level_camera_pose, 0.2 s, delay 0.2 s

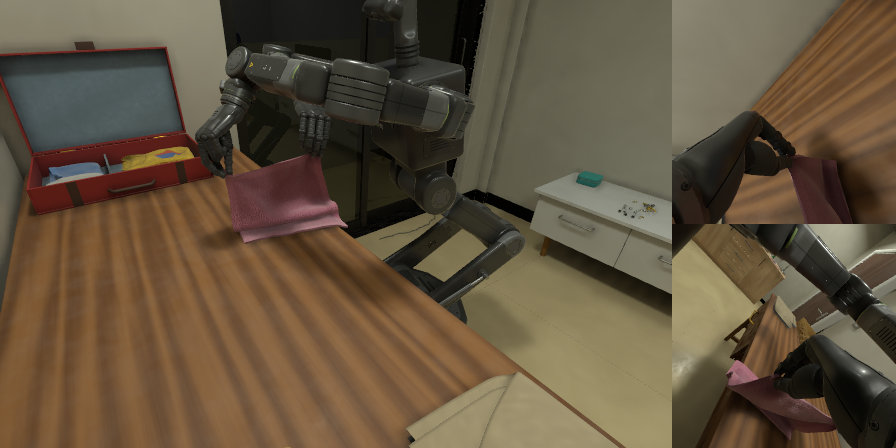R -48 308 889, -6 93 -37, 49 -30 -82, 0, tips 14 38 126, 22 53 126, 4 51 128, -13 47 121, -27 49 109. L -250 307 761, 15 98 -15, 78 -3 62, 0, tips 11 -37 126, 24 -48 125, 7 -54 127, -10 -43 56, -22 -42 51. Base. Camera 471, 0 51 86, 100 0 0
R488577472494593463549470418000t500500500i500500500m500500500r500500500l500500500 L437577440515598485578497562000t500500500i500500500m500500500r500500500l500500500 B500500500

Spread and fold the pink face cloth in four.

R481587483498590457547463420000t502517494i499491497m501492496l500501500 L431587451518596480578498562000t506481494i498504498m499509495
